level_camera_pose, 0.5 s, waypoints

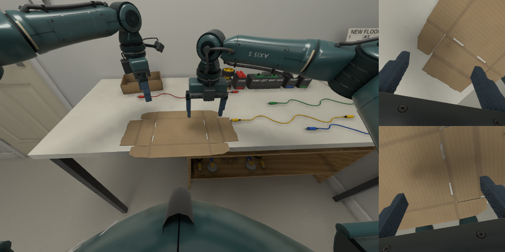R 54 292 369, 0 100 -1, 100 0 5, 100. L -161 244 432, 1 100 -1, 45 -2 -89, 85. Base. Camera 1225, 0 69 72, 100 0 0
R514573342500600499600500505100 L460561358501600499545498411085 B500500500

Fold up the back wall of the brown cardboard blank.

R514573342500600500600500505100 L462568358500600498505498400085
